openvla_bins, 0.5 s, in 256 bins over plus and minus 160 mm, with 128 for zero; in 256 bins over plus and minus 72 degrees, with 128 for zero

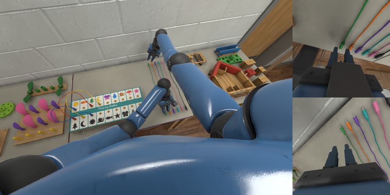R 33 -315 899, -28 37 89, 94 29 18, 23. L 138 93 768, 17 75 64, 91 -37 19, 23. Base. Camera 769, 0 -46 -89

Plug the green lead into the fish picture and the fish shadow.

128 128 128 128 128 128 62 127 137 145 118 132 126 63 128 128 128
